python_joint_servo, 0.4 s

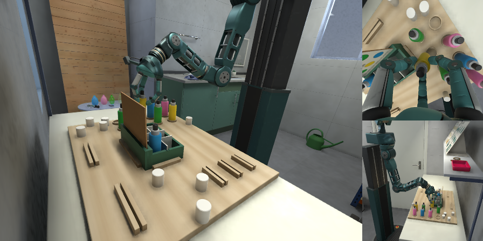R joints -7 6 117 21 -73 148, 501 94 996, 26 4 -96, -74 -64 -23, 29, tips 0 -22 151, 19 11 152, -20 12 152. Torso joints 790. Base. Camera 536 728 1158, -27 -89 -35, -96 27 8
arm.servo_j([-0.129, 0.111, 2.035, 0.375, -1.282, 2.579])
arm.gripper.move(0.029)
arm.move_thumb(0.000, -0.022, 0.151)
arm.move_index(0.019, 0.011, 0.152)
arm.move_middle(-0.020, 0.012, 0.152)
torso.move(0.790)
base.move(0.000, 0.000, 0.000)

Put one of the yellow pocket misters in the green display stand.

arm.servo_j([-0.290, 0.241, 1.974, 0.453, -1.416, 2.521])
arm.gripper.move(0.014)
arm.move_thumb(0.000, -0.010, 0.146)
arm.move_index(0.002, 0.001, 0.142)
arm.move_middle(-0.001, 0.001, 0.142)
